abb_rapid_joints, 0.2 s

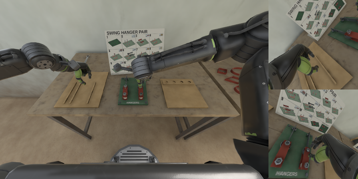R joints 115 18 -113 114 68 -81 113, 464 -39 83, 3 -2 -100, 97 -24 4, 23, tips 14 28 124, 23 65 125, 6 65 125, -10 41 65, -21 39 59. L joints 126 68 -121 119 79 -56 40, 466 267 113, 0 0 -100, -97 26 0, 22, tips 15 -21 124, 15 -72 125, 7 -44 74, -10 -40 66, -21 -39 59. Torso joints 329. Base. Head 0 50. Camera 99 2 463, 64 0 -77, 0 -100 0
T_ROB_R: MoveAbsJ [114.9,17.9,-112.7,114.1,68.3,-80.7,112.9], vmax, fine, tool0;
T_ROB_R: g_MoveTo 22.7;
T_ROB_R: Set_thumb [14.5,27.7,124.5];
T_ROB_R: Set_index [23.2,65.3,125.0];
T_ROB_R: Set_middle [6.2,65.4,125.4];
T_ROB_R: Set_ring [-9.9,40.6,65.4];
T_ROB_R: Set_little [-21.4,39.1,59.2];
T_ROB_L: MoveAbsJ [125.8,68.3,-121.4,119.4,79.2,-55.8,40.0], vmax, fine, tool0;
T_ROB_L: g_MoveTo 21.5;
T_ROB_L: Set_thumb [14.7,-21.2,124.0];
T_ROB_L: Set_index [15.2,-71.9,125.2];
T_ROB_L: Set_middle [6.7,-43.6,74.1];
T_ROB_L: Set_ring [-9.9,-40.3,66.3];
T_ROB_L: Set_little [-21.1,-38.9,59.4];
Set_torso [328.6];
Set_base [0.0,0.0,0.0];
Set_head [0.0,49.9];

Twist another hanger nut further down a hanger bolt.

T_ROB_R: MoveAbsJ [115.1,24.9,-113.4,119.0,63.0,-69.7,98.5], vmax, fine, tool0;
T_ROB_R: Set_thumb [14.6,27.6,124.5];
T_ROB_R: Set_index [23.3,64.8,124.9];
T_ROB_R: Set_middle [6.2,65.6,125.5];
T_ROB_R: Set_ring [-9.9,40.6,65.6];
T_ROB_R: Set_little [-21.2,39.3,58.5];
T_ROB_L: MoveAbsJ [125.7,68.4,-121.4,119.4,79.1,-55.7,40.0], vmax, fine, tool0;
T_ROB_L: g_MoveTo 21.3;
T_ROB_L: Set_thumb [14.6,-20.9,124.0];
T_ROB_L: Set_index [15.2,-71.8,125.2];
T_ROB_L: Set_middle [6.6,-43.7,73.6];
T_ROB_L: Set_ring [-9.9,-40.4,66.3];
T_ROB_L: Set_little [-20.9,-38.8,59.4];
Set_torso [329.4];
Set_base [-0.1,0.1,0.0];
